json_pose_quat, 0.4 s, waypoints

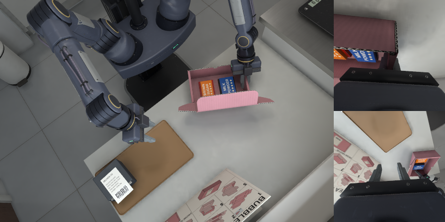R 533 -291 261, 23 28 -93, -82 57 -3, 44. L 544 155 30, 38 -24 -89, 54 84 0, 9. Base. Camera 821 -306 1051, -37 12 -92, 61 78 -14
{"right": {"position": [0.533, -0.291, 0.261], "rotation": [0.171, -0.460, 0.868, 0.071], "gripper": 0.044}, "left": {"position": [0.544, 0.155, 0.030], "rotation": [0.222, 0.274, 0.934, -0.064], "gripper": 0.009}, "base": [0.000, 0.000, 0.000]}

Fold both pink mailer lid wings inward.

{"left": {"position": [0.524, 0.116, 0.029], "rotation": [0.224, 0.121, 0.967, -0.029], "gripper": 0.000}}
